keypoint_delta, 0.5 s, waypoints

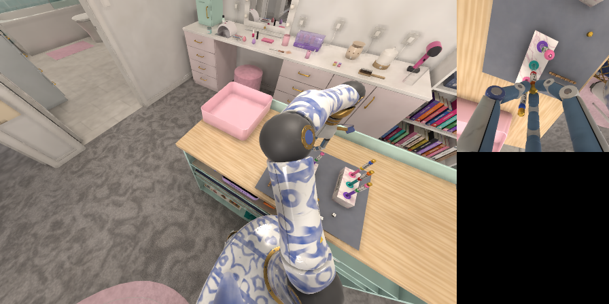R 354 526 394, 1 100 2, -66 2 -75, 10, tips 0 -13 146, 13 5 146, -10 8 147. Base. Camera 716, 0 83 56, 100 0 0

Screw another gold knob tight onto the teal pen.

R500500500510499511490499489t500492500i507505500m492504500 B500500500
